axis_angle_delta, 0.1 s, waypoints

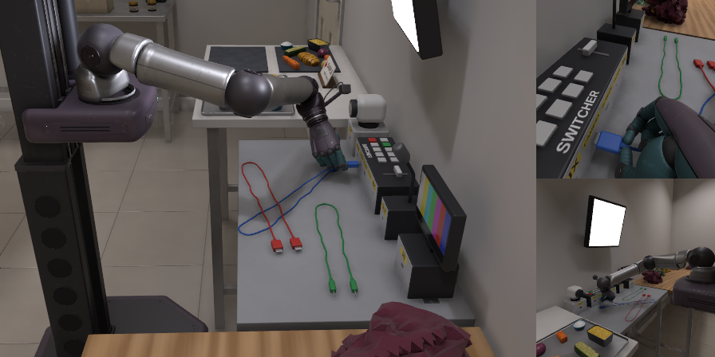R 642 56 830, 49 -2 -87, -8 -100 -3, 0, tips 16 37 106, 19 54 108, 6 45 64, -10 43 57, -22 41 52. Base. Camera 371 -1280 1518, 4 88 -47, 100 -4 1

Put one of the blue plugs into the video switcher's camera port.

position: 1.2 -0.1 0.2; rotation: 0.45 -0.89 0.04 0.7; gripper: 0.0; thumb: 0.2 0.5 -0.2; index: 0.1 -0.5 -0.3; middle: 0.0 0.0 -0.1; ring: 0.0 0.0 -0.1; little: 0.0 0.0 0.0
base: 0.0 0.0 0.0
